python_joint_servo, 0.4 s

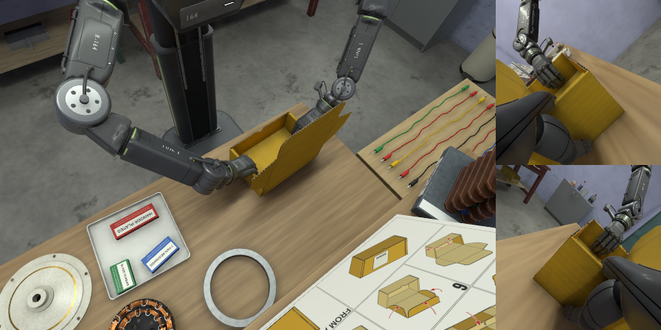R joints 72 44 -109 84 -40 39 87, 463 -117 15, 0 19 -98, -10 98 19, 8, tips 14 28 103, 18 49 104, 3 50 104, -10 48 102, -23 51 91. L joints 88 38 -135 92 -9 24 71, 452 111 16, 2 -17 -99, -1 99 -17, 5, tips 13 -30 104, 17 -47 105, 4 -47 105, -11 -47 102, -23 -51 92. Torso joints 752. Base. Camera 762 -368 778, -36 32 -88, 57 82 6
right.servo_j([1.253, 0.762, -1.897, 1.471, -0.706, 0.688, 1.523])
right.gripper.move(0.008)
right.move_thumb(0.014, 0.028, 0.103)
right.move_index(0.018, 0.049, 0.104)
right.move_middle(0.003, 0.050, 0.104)
right.move_ring(-0.010, 0.048, 0.102)
right.move_little(-0.023, 0.051, 0.091)
left.servo_j([1.544, 0.670, -2.357, 1.601, -0.165, 0.411, 1.243])
left.gripper.move(0.005)
left.move_thumb(0.013, -0.030, 0.104)
left.move_index(0.017, -0.047, 0.105)
left.move_middle(0.004, -0.047, 0.105)
left.move_ring(-0.011, -0.047, 0.102)
left.move_little(-0.023, -0.051, 0.092)
torso.move(0.752)
base.move(0.000, 0.000, 0.000)

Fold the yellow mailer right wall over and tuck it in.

right.servo_j([1.232, 0.750, -1.887, 1.444, -0.691, 0.698, 1.508])
right.gripper.move(0.010)
right.move_thumb(0.013, 0.028, 0.104)
right.move_index(0.018, 0.055, 0.106)
right.move_middle(0.003, 0.055, 0.105)
right.move_ring(-0.011, 0.052, 0.103)
right.move_little(-0.023, 0.054, 0.092)
left.servo_j([1.551, 0.668, -2.361, 1.605, -0.164, 0.409, 1.249])
left.gripper.move(0.000)
left.move_thumb(0.015, -0.035, 0.102)
left.move_index(0.017, -0.044, 0.104)
left.move_middle(0.004, -0.046, 0.104)
left.move_ring(-0.011, -0.047, 0.103)
left.move_little(-0.024, -0.051, 0.092)
torso.move(0.750)
